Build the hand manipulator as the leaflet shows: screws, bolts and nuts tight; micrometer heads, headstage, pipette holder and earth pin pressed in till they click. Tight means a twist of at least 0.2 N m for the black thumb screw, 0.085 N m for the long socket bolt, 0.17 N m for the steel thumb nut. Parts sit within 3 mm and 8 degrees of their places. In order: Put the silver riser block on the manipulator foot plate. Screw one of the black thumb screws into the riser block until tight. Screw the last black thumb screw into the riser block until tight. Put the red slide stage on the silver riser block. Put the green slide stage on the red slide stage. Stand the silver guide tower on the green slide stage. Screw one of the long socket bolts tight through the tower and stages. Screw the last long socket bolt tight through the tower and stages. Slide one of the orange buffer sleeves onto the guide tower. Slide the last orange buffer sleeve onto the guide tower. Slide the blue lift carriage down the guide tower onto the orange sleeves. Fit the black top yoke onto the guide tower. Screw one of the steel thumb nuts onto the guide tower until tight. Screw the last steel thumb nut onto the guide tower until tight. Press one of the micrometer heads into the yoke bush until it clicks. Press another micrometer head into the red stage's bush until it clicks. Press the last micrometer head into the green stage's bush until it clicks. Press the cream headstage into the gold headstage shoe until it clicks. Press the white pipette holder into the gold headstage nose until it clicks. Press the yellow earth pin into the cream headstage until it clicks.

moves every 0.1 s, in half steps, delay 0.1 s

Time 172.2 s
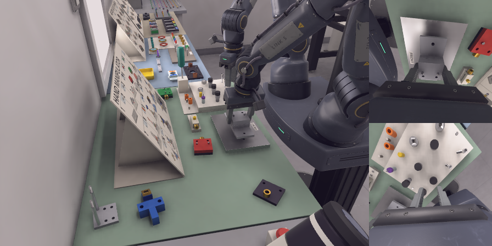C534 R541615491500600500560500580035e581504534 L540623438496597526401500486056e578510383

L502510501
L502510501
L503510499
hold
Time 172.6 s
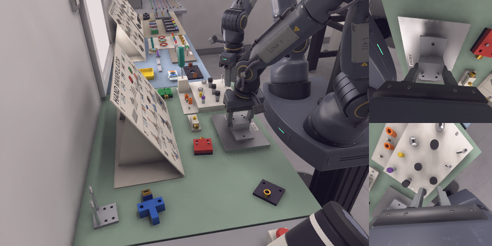C534 R541615491500600500560500580035e581504534 L540626438496597526401500486056e575510384

hold
L502502501500502500510
L502502501500502500508
hold
hold
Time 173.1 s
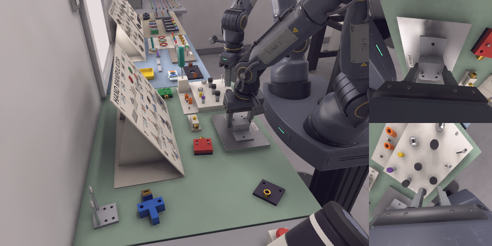C534 R541615491500600500560500580035e581504534 L540626438496597526401500487056e575510384

R502498501
hold
hold
hold
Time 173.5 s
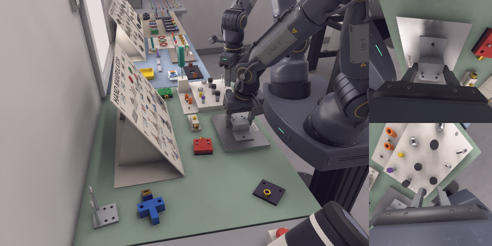C534 R541614491500600500560500580035e582504534 L540626439497597526401500487064e575511384

R507504472500458500500 L502470492
R510512447500420500500 L501442480
R510526447500424500500 L491438458497500501500
R505534467499452502500 L477454440494502499503
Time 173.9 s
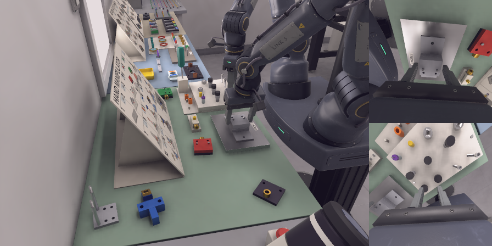C534 R542617483500600500524499597035e573505531 L539617434496597525401499487064e584508380

R503526484499476502500 L462466422489506499500
L455476412487508500504
R503500499500498500500 L453478404485506499500
R502498501 L453478404485506499503
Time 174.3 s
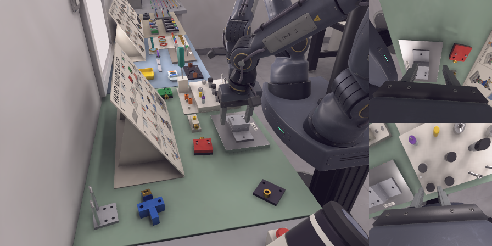C534 R543621481500600500513500599035e569506529 L531612418497598518400499491068e588508377

L452478406485506499500
L452478406485506499500
L454480410485506499500
L456480415486506498500
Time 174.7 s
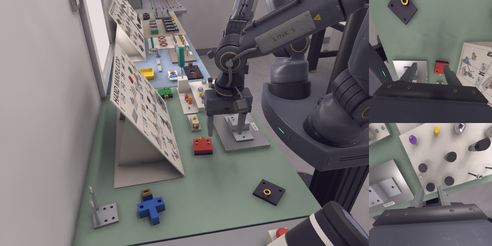C534 R543621481500600500512500599035e569506529 L519607396499600506400499496069e586510374

L468484436489506499500
L477490456491504500503
L489494477
L497496492
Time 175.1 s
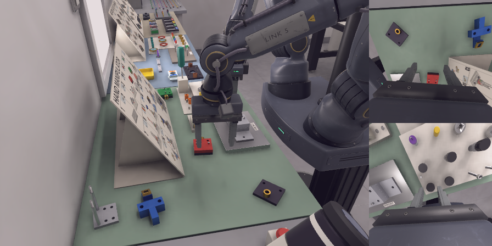C534 R543621481500600500512500599035e569506529 L513604385500600501400500499069e583511373

hold
hold
hold
hold
R502522501
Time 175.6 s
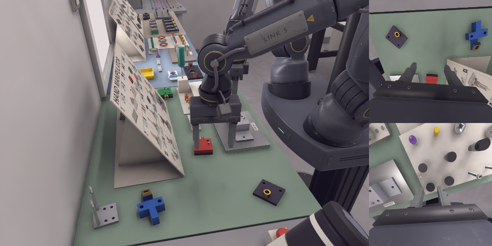C534 R543621481500600500512500599035e569506529 L513604385500600500400500499072e583511373

R501540503500500500465
R501532503
hold
hold
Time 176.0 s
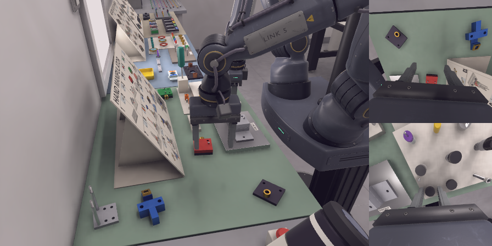C534 R543627481500600500512500599035e564508527 L513604385500600500400500499072e583511373

hold
hold
hold
hold
R502476501
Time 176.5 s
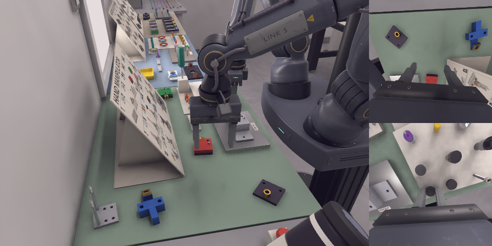C534 R543626481500600500512500599023e564508527 L513604385500600500400500499072e583511373

R502456496500498500500
R499456479500480500500
R494468457500456500500
R489484435500430500500
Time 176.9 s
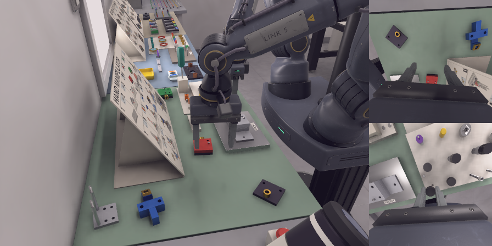C534 R542618477500600500496500600023e568507528 L513604385500600500400500499072e583511373

R488494419500412500500
R488498410500404500500
R488502410500408500500
R491514431498430499500
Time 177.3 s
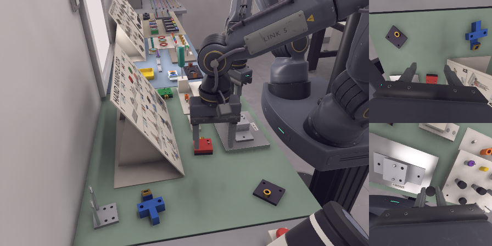C534 R538618456500600501430499572023e553512519 L513604385500600500400500499072e583511373

R496522458498454499500
R499516479497476501500
R501506494499492502500
hold
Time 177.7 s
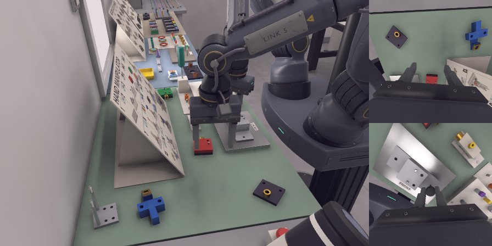C534 R538621452500600500420500560023e547516514 L513604385500600500400500499072e583511373

hold
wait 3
R500502500
R500508500500502500500
R500510500
